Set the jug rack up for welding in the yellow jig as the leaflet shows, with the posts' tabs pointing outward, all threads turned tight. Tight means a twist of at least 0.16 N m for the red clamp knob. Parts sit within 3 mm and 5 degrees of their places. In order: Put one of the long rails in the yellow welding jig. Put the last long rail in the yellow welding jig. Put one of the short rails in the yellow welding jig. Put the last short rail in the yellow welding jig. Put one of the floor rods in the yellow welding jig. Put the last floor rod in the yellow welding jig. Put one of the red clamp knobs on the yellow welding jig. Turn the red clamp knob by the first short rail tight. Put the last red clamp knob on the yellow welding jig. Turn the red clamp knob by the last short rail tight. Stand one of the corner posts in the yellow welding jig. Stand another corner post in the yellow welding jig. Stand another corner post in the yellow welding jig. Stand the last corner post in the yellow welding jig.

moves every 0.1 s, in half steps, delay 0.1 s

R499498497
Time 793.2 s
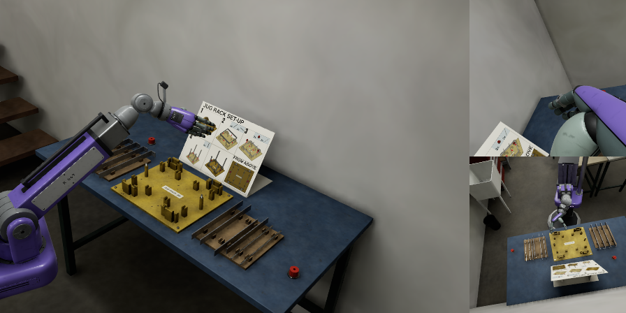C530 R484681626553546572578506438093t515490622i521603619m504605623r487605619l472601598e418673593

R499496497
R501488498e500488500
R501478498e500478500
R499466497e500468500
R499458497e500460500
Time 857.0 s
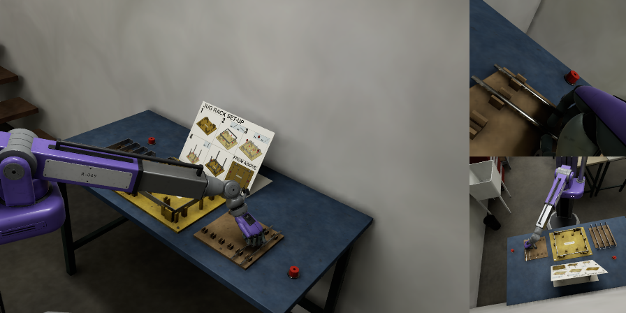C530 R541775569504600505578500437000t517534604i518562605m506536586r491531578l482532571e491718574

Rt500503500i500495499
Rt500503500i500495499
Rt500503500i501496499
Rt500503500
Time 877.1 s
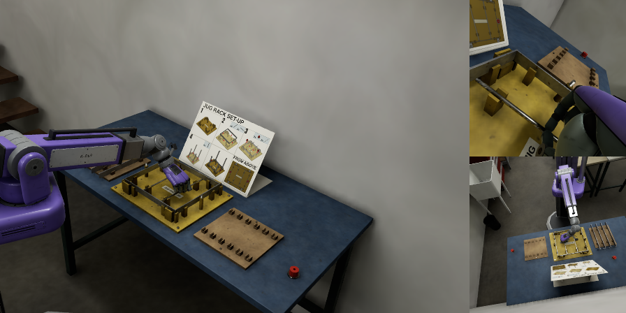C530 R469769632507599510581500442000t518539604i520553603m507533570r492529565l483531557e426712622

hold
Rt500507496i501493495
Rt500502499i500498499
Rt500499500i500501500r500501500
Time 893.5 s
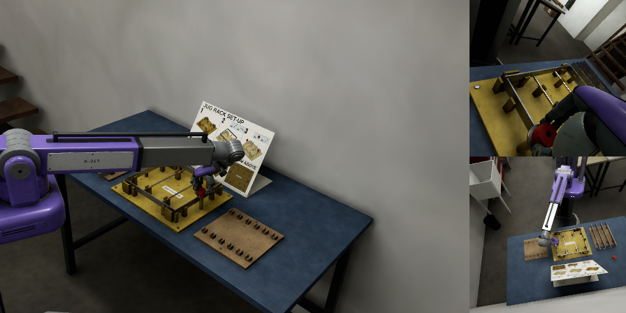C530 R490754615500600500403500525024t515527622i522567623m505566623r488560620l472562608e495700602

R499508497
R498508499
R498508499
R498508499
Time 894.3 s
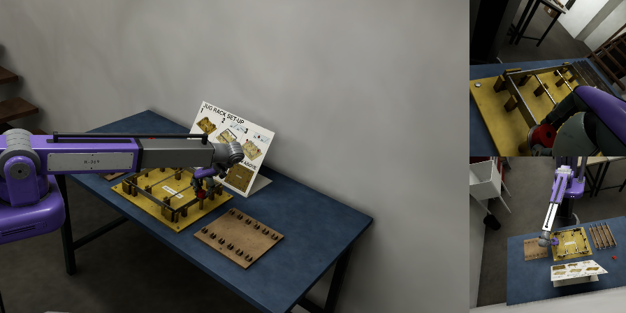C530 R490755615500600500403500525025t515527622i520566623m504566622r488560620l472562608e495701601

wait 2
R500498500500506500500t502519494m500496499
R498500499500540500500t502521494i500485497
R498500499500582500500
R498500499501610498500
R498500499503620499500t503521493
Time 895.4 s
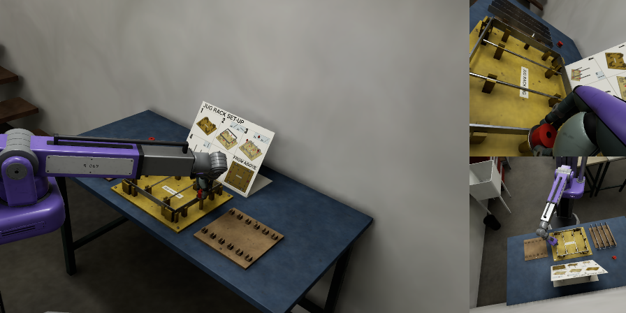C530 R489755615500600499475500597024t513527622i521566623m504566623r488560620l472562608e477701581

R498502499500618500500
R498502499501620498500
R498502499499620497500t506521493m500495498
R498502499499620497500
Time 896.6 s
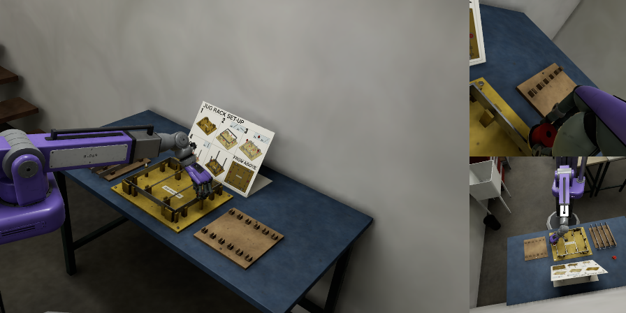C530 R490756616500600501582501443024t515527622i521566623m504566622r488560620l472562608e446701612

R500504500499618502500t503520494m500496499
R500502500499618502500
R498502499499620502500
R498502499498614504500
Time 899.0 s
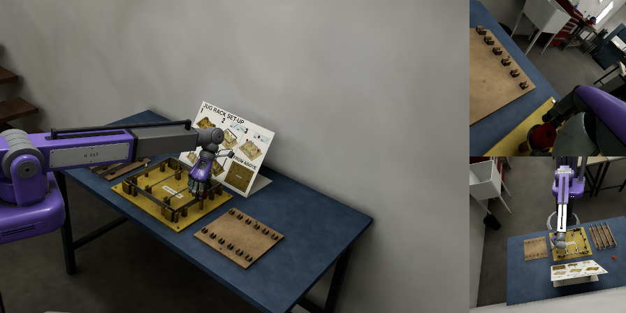C530 R490755615500600499461499408041t515520622i521577624m504575623r487571620l473572608e477702628

hold
hold
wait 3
R497502497
R497504497503492499500
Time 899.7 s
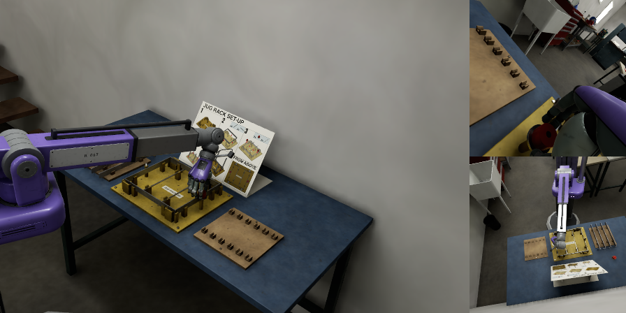C530 R490756615500600499461499408039t515520622i521575623m504575623r487575620l472577607e477702628

R497504497503454499500
R499500497500412500500
R498498499500386500500
R498498499500378500500
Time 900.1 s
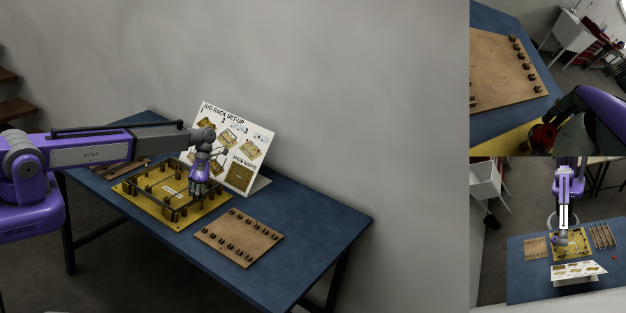C530 R490756615500600500499500400039t515520622i521575623m504575623r487575620l472577607e470702627

R498498499499378497500
R498496499499378497500
R498496499501378498500
R496496498501378498500
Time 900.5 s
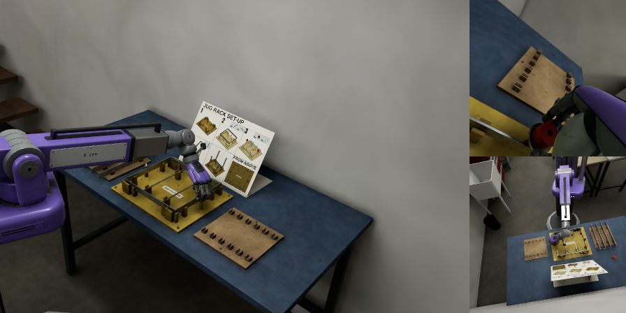C530 R490756616499600500573500432039t515520622i521575623m504575623r487575620l472577607e450702618

R496498498502378496500
R497498497502380496500
R498498495501388498500
R500496496503394499500
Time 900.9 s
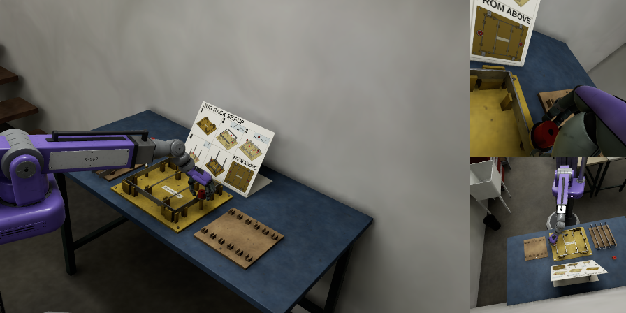C530 R489757616499600499600501507039t515520622i521575623m504575623r487575620l472577607e442701599

R500496496503400499500
R502496496503400497500
R502496496503398499500
R501496498503390499500
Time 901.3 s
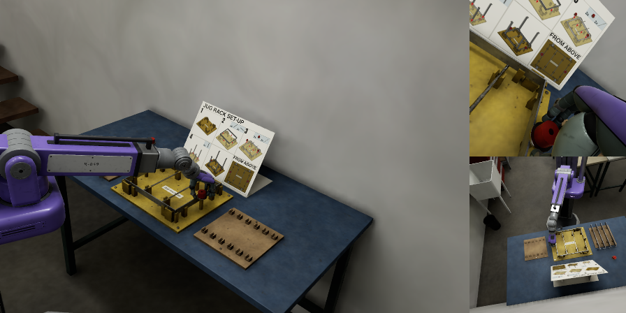C530 R489757615500600499572500570039t515520622i521575623m504575623r487575620l472577607e448701584

R501496498502382501500
R501496498502378501500
R502498496502378501500
R502498496502378501500
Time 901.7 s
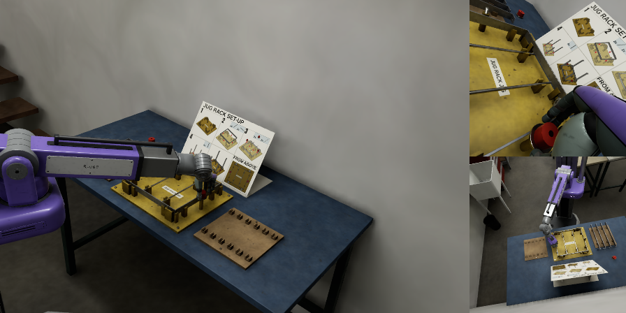C530 R489756615501600499501501600039t515520622i521575623m504575623r487575620l472577607e466701579

R502498496501380503500
R501496498499380502500
R501498498499380502500t500502500i500498500m500498500r500497500l500497500
R501498498499380502500t500505500i500496500m500495500r500494500l500495500
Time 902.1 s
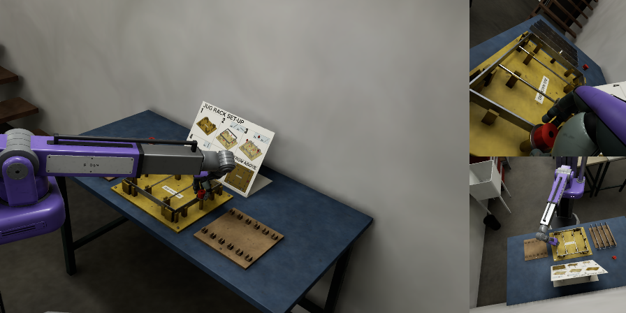C530 R489756615502600501427501568039t515520622i521575623m504575623r487575620l472577607e486702587

R503498499499392502500i500496500l500496500
R503496499497434501500i500496500m500495500r500494500l500495500
R501496498497474501500t500503500i500496500m500495500r500494500l500493500
Rt499498500i500496500m500495500r500494500l500493500
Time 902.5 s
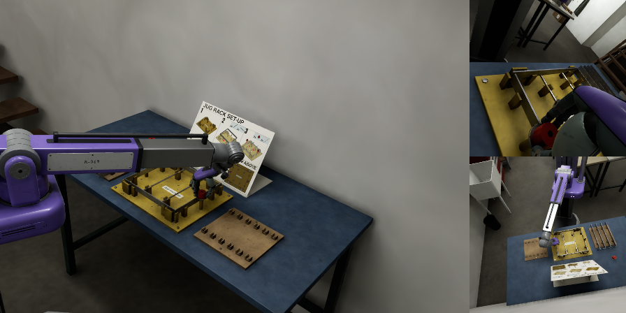C530 R490756615501600501401501515030t516525622i521570623m504569623r488568620l472571607e495702603

Ri500496500m500495500r500494500l500494500
Ri500496500m500499500r500494500l500496500
Rt500501500i500498500m501499499
Rt501509498i500496499m501497498r500500499l500499500
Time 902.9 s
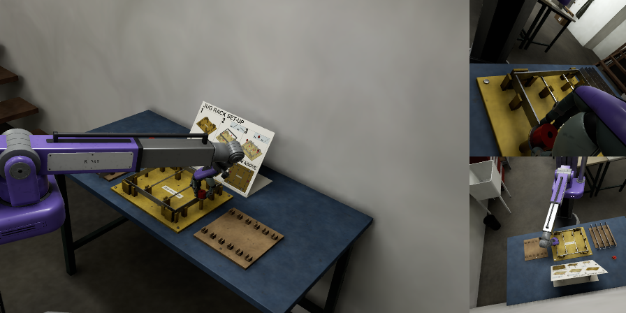C530 R490756615501600500401501515029t515523622i521567623m503567623r488561620l472563607e495702604

Rt502517496i499492498m501494498
Rt502520494i499489497m500493498r500502500
hold
R498498499500526500500i500488497m500491497r500499500l500499500
R498500499500568500500t501515496i500490498m500492498
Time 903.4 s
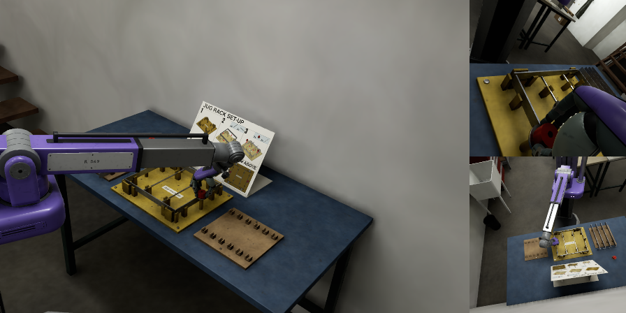C530 R490756615501600500401501515025t516527621i521566623m504567623r487562619l472563607e495702604

R496500498502598501500t500512497i500492499
R498500499502610501500t500513496
R498500499502612501500t501515495i499491498
R498500499501614498500t502518494i499489497m501492497
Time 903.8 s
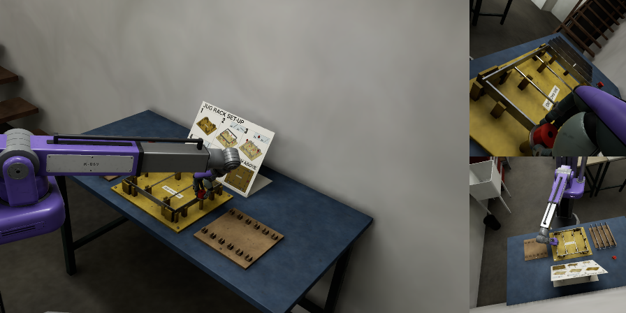C530 R489756615500600500424500565025t515527621i522566623m504566623r488560619l472562607e490702591

R498500499501614498500t502519494
R501500498501612498500m501491497
R501498498503594499500
R501498498501568498500
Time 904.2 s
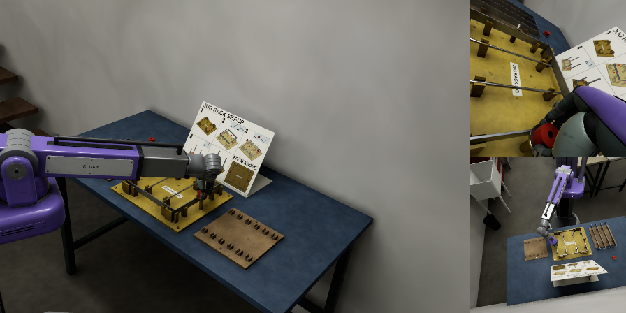C530 R489756615500600500491500600024t514527621i522566623m504567623r487560619l472562607e472702580

R499498497500546500500
R499498497500538500500
R501498498500536500500
R501498498500536500500
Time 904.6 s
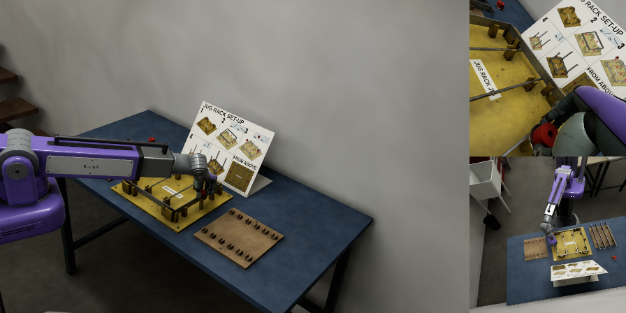C530 R489756616500600501530499595024t515528621i522566623m504567623r488560619l472562607e461701579

R500500496498554499500t502514496i499490498m500491497
R500500496498582499500t502516495i499489498m500490497
R499500497500600500500t502517494i499488497
R499500497500604500500
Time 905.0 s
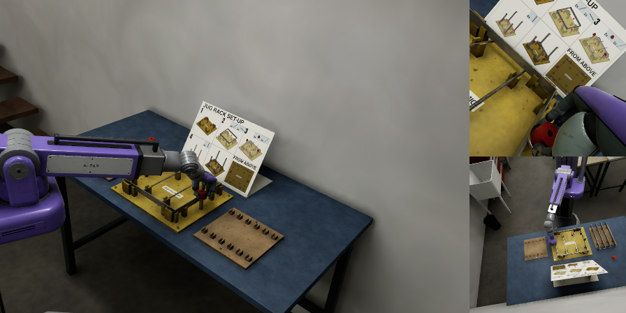C530 R489756616500600500564500577024t516528621i522567623m504567623r487560619l472562607e452701582

R499500497500604500500
R499500497498606499500
R500500496498606499500
R500500496498610499500
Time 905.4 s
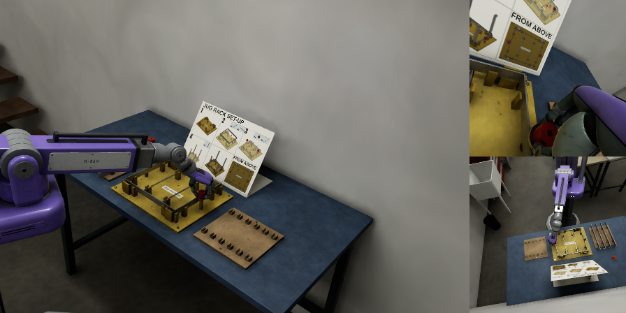C530 R490756616500600501599500516024t516528621i522567623m504567623r487560619l472562607e442701594

R500500496499612502500
R500498496499614502500
R500498496499614502500
R500498496499612502500
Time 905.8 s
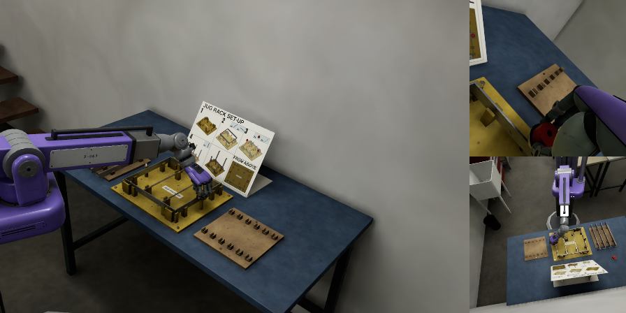C530 R490756616501600501583500444024t517528621i522567623m504567623r487560619l472562607e445701612

R498498495499612502500t499517494
R498498495499612502500
R498498495502612501500
R497498497502612501500
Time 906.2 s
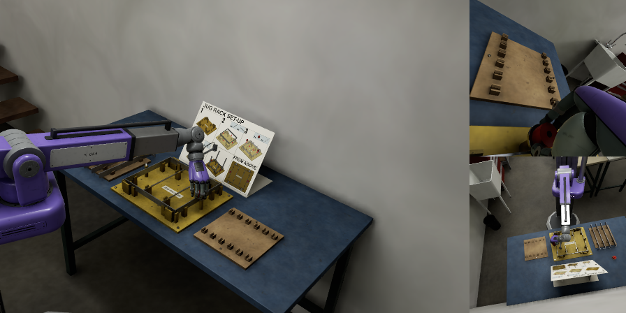C530 R490756615501600500520500402024t517527621i522566623m504566623r487560619l472562607e461702626

R497498497501596503500
R497498497499556502500
hold
hold
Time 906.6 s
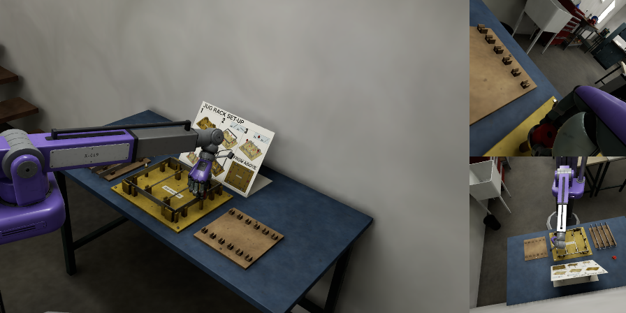C530 R490756615501600500460500408024t516526621i522565623m504566623r487560619l472562607e477702627

hold
R499498497500500500500t500519494i499491498
hold
hold
hold
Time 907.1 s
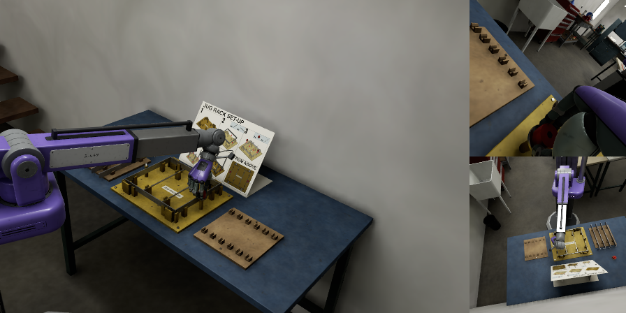C530 R490756615500600500457500410024t515526621i522565623m504565623r487560619l472562607e478702627

R499498497500500500500
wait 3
Rt500515495i499492498m501493497
R498498499t500506499i500497500m500497499
R496500498501496498500t500499500i500501500m500501500
Rr500501500l500501500
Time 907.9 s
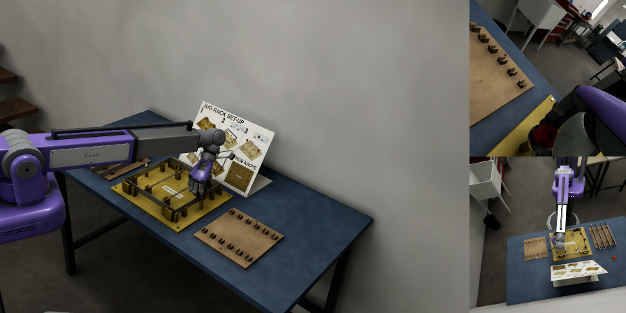C530 R490756615500600500457500410025t515526621i522565623m504566623r487560619l472562607e479702627

Rt500499500i500501500m500501500r500502500l500502500
Ri500501500m500502500
Rt499498500i500503500m500503500r500503500l500503500
Rt499494500i500507500m500509500r500508500l500507500
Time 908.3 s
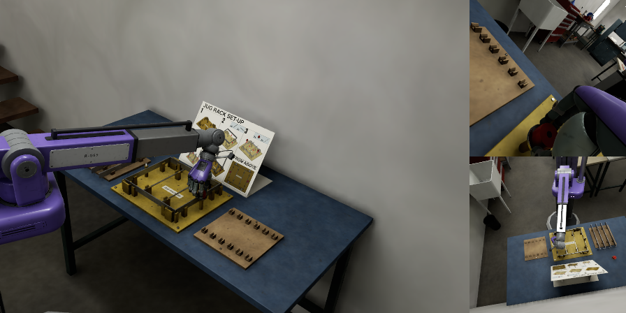C530 R490756615500600500458500409028t515524622i522567623m504567623r487562619l472563607e478702627

Ri499508500m500507500r500510500l500511500
Rt500497500i499505500r500510500
Rt500501500l501505500
Rl500503500
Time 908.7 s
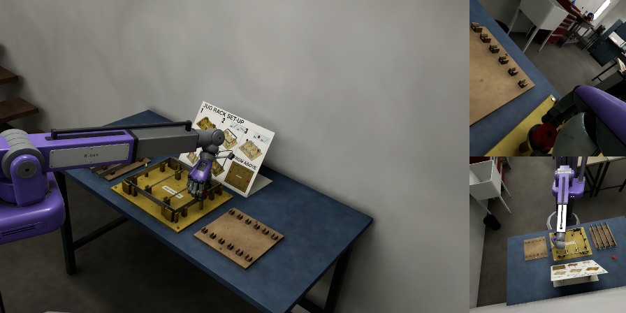C530 R490757615501600500458500409041t515519622i521575623m504575623r487572619l472573608e478702627

Rl500502500
Rr500501500
R498498499502494501500
R498498499502460501500
R498498499500420500500
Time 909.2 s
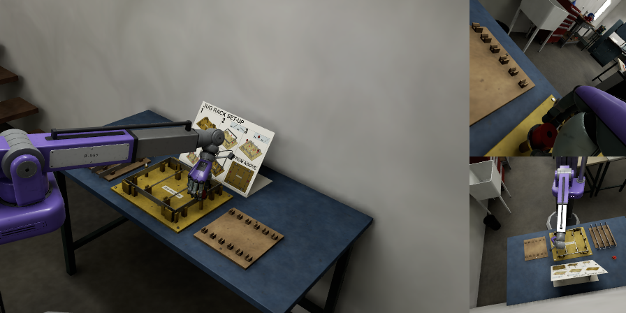C530 R490757615500600500460500409039t515520622i521575623m504575623r487575619l472576607e478702627

R498498499499396497500
R499498497499388497500
R498496499501386498500
R498496499501384498500
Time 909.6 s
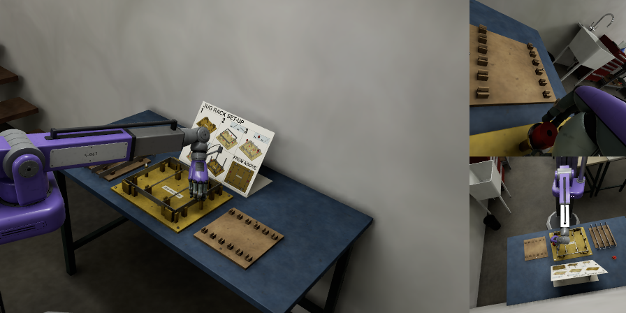C530 R490757615500600500520500402039t515520622i521575623m504575623r487575619l472576607e462702626

R498496499499386497500
R498498499499386497500
R498498499501388498500
R497498497501386498500
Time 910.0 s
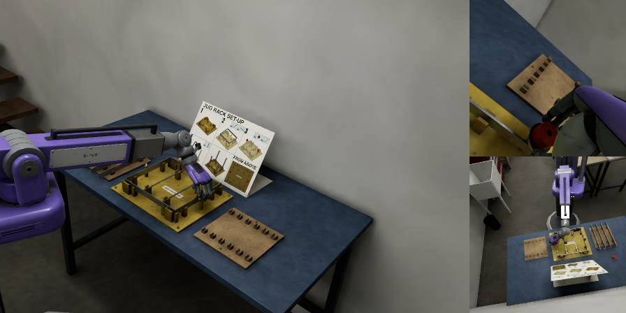C530 R490757616500600500583500444039t515520622i521575623m504575623r487575619l472576607e446702612

R497498497501388498500
R497496497503390499500
R499496497503392499500
R502496496503396497500
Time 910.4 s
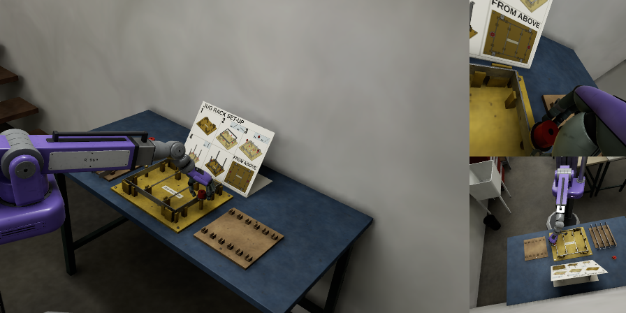C530 R489757616499600499598501517040t515520622i521575623m504575623r487575619l472576607e442701594

R502496496503394499500
R502496496503390499500
R502496496503388499500
R502496496503388499500
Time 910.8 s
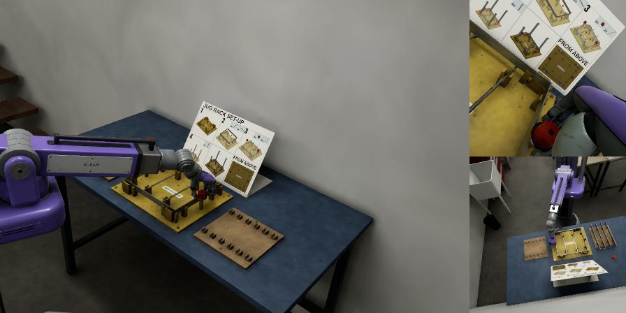C530 R489757615500600499562501578039t515520622i521575623m504575623r487575619l472576607e452701582

R501496498502388501500
R501498498502386501500
R501498498501386503500
R502498496501386503500
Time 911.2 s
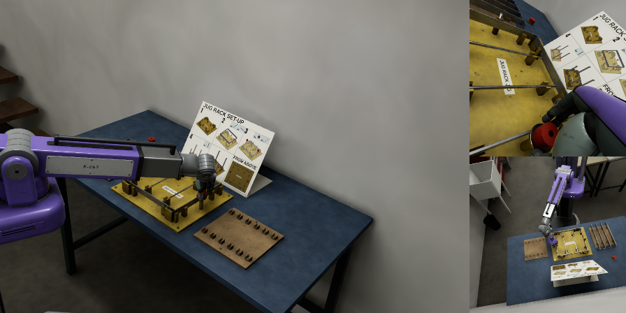C530 R489757615502600500490501600039t515520622i521575623m504575623r487575619l472576607e472702580

R502496496499386502500
R501498498499386502500i500499500m500499500l500499500
R501498498499386502500t500504500i500496500m500495500r500497500l500496500
R503498499499386502500t500505500i500495500m500494500r500495500l500495500
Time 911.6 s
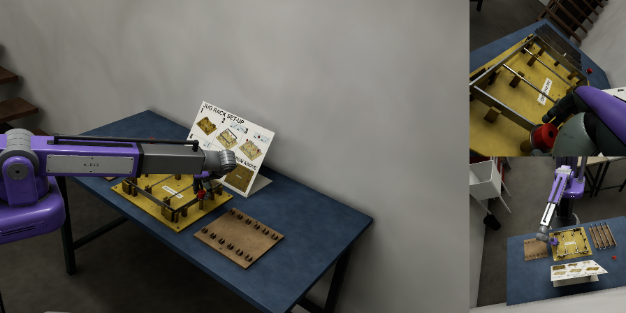C530 R489757615502600500423501564039t515520622i521575623m504575623r487575619l472576607e489702591

R503496499499414502500i500494500m500494500l500494500
R500496500499454502500t500504500i500494500m500494500r500496500l500493500
Rt500504500i500494500m500494500r500496500l500493500
Rt500499500i500494500m500494500r500496500l500494500
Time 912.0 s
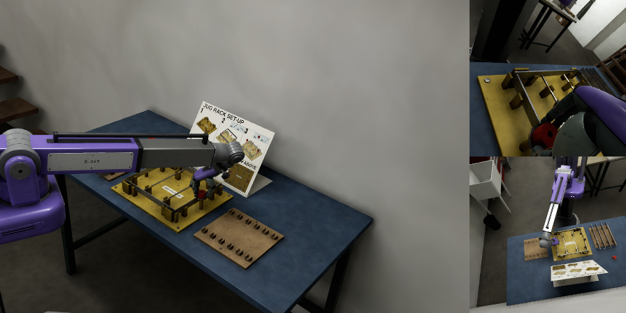C530 R490757615501600501401500512029t515525622i521569623m504568623r487570619l472569608e495702604

Rt500501500i500496500m500498500r500495500l500495500
Rt501509498i500495499m500497498r500493500
Rt501518495i500492498m500495497r500493500
Rt502523492i499489497m501493497
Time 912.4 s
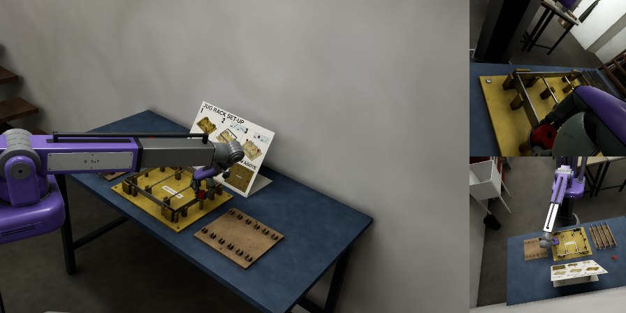C530 R490756615500600501401500511027t515524622i521566623m504566624r487564619l472562608e495702604

Rt501521493i499488497
Rt500514496i499490498m501494498l500499500
R499498497498508499500
R498498499498544499500
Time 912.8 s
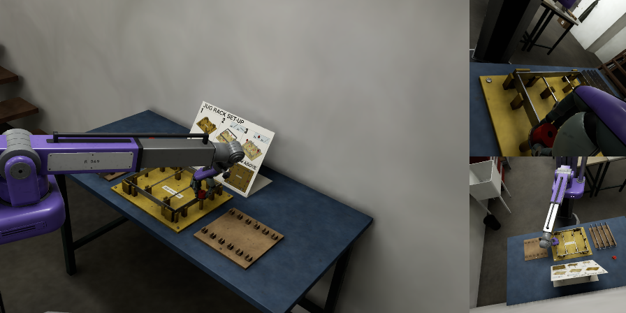C530 R490756615500600501401500511024t516527622i521566623m504566623r487559619l472562608e495702604

R498500499500582500500i500491498
R498500499503606499500t501515495i500490498m500493498
R498500499503612499500t502517495i499489498
R499500497502612501500t502519494i499488498m500492498
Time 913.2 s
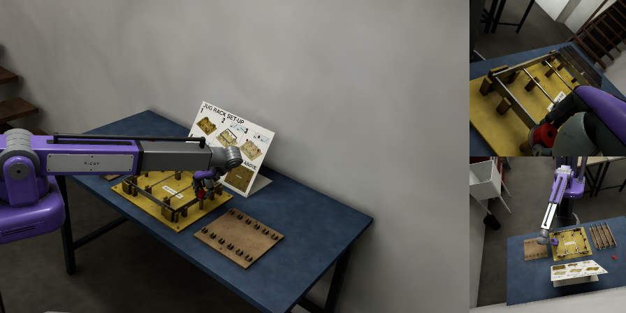C530 R490756615500600500416500554024t515527622i522565623m504566623r487559619l472561608e492702594

R499500497500614500500t502520493
R499500497500612500500i499488497
R501500498501608498500t503520493
R501498498501584498500
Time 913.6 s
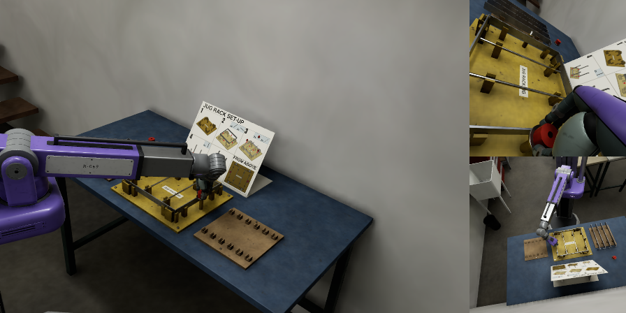C530 R489756615500600500478500597024t514527622i521565623m504566623r487559619l472561608e476702581

R499498497501558498500
R499498497501542498500
R499498497498538499500
R499498497498536499500
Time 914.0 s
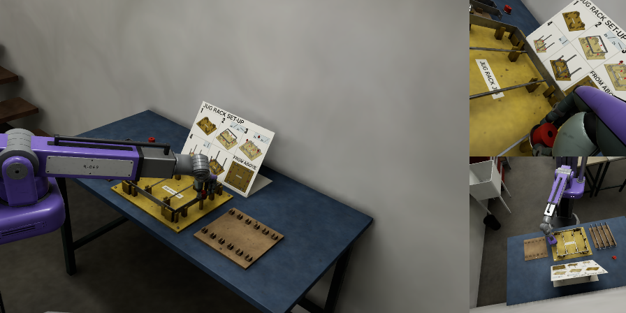C530 R489756616500600501525499597024t515527622i521566623m504567624r487559619l472561608e463702578

R499498497498542499500
R500500496500566500500
R500500496500590500500
R500500496500604500500
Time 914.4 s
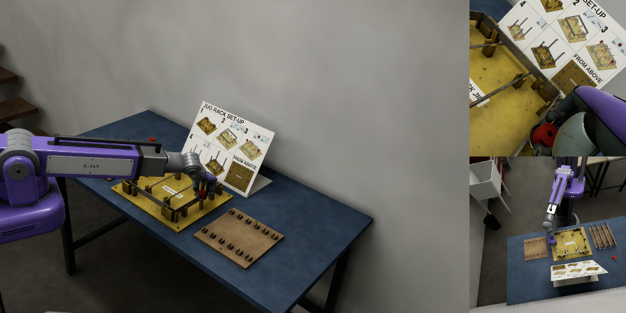C530 R489756616500600501554499584024t515528622i521566623m504567624r487559619l472561608e455701580

R499500497498604499500
R499500497497604501500t501518494i499485497
R499500497499604502500
R500500496500608500500
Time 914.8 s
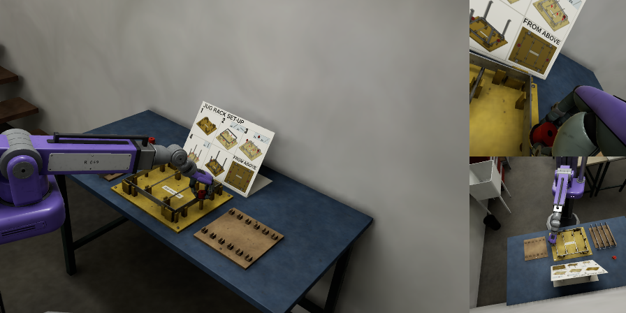C530 R490756616500600501596500528024t516528622i521567623m504567624r487559619l472561608e443701591

R500500496498612499500
R500500496497614501500
R500498496499614502500
R498498495499614502500
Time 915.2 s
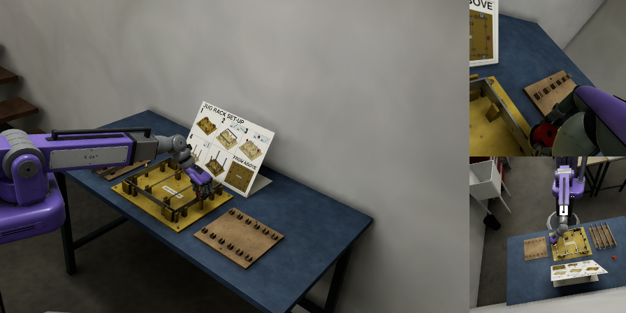C530 R490757616501600501589500455024t516527622i521566623m504566623r487559619l472561608e444701609

R498498495498614504500
R497498497498614504500
R497498497499612502500
R497498497500612500500
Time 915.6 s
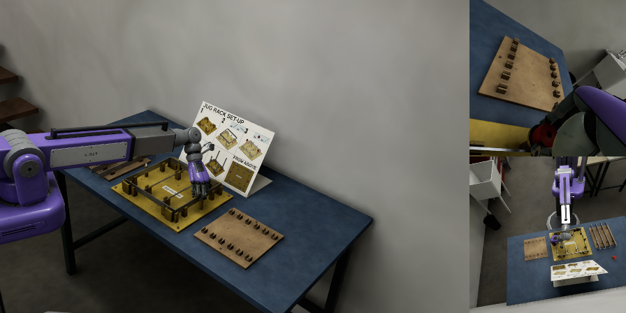C530 R490757615501600501532500405024t516526622i521565623m504565623r487559619l472561608e458702624

R497498497502610501500
R497498497501582503500t500521493i499488497
R498498499499540502500
hold
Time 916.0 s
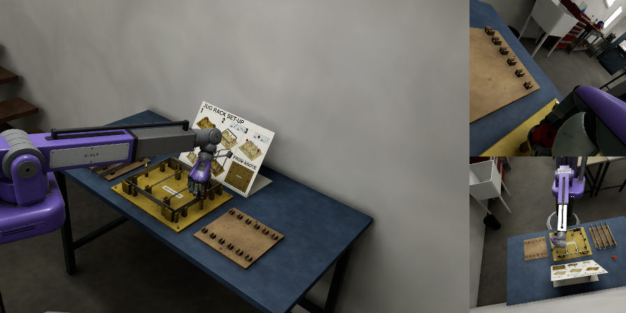C530 R490757615501600500463501407024t516526622i521565623m504565623r487559619l472561608e477702627

R496498498
hold
R498498499500500500500
hold
hold
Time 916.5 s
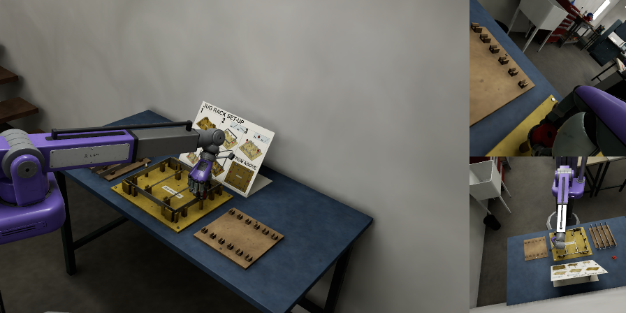C530 R490757615500600500458500409024t516526622i521565623m504566623r487559619l472561608e478702627

hold
Rt500516495i499491498m500494498
Rt500505499i500497500m500498500
R496500498503498499500t500499500i500501500m500501500
Rr500501500l500501500
Rt500499500i500501500m500501500r500502500l500502500
Rm500502500
